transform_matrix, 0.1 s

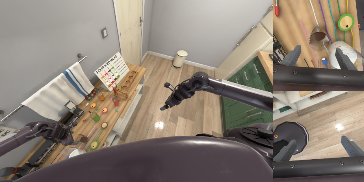R 388 -275 306, 20 16 -97, 64 -77 0, 110. L 309 419 142, 0 0 -100, -87 -50 0, 84. Base. Camera 126 -12 886, 57 -10 -82, -18 -98 0
right matrix: 0.740 0.643 0.197 0.388 0.622 -0.766 0.163 -0.275 0.255 0.002 -0.967 0.306; gripper: 0.110
left matrix: 0.499 -0.867 -0.003 0.309 -0.867 -0.499 0.000 0.419 -0.002 0.002 -1.000 0.142; gripper: 0.084
base: 0.000 0.000 0.000

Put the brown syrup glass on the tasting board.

left matrix: 0.499 -0.866 -0.003 0.310 -0.866 -0.499 0.000 0.418 -0.002 0.002 -1.000 0.138
